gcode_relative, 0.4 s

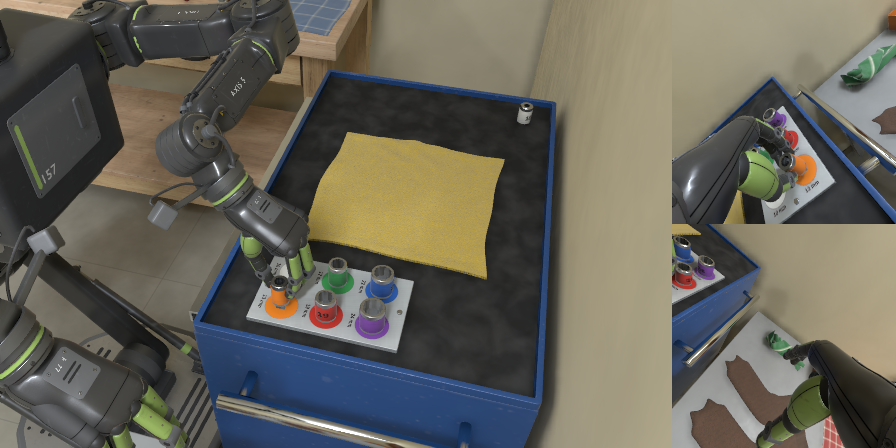R 442 -382 1065, 0 0 -100, 100 6 0, 96, tips 15 -12 123, 24 105 124, 6 106 125, -10 40 66, -21 39 60. L 496 -102 1008, 8 -2 -100, -100 5 -8, 13, tips 15 -31 124, 24 -62 126, 6 -56 125, -10 -43 56, -22 -41 51. Base. Camera 750 -621 1674, -23 68 -70, 95 32 0

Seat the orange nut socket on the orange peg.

T1 G91 G1 X0.1 Y-0.6 Z-0.3
T2 G91 G1 X-0.4 Y-1.6 Z-7.6 A3.2 B0.7 C5.8 S0.0
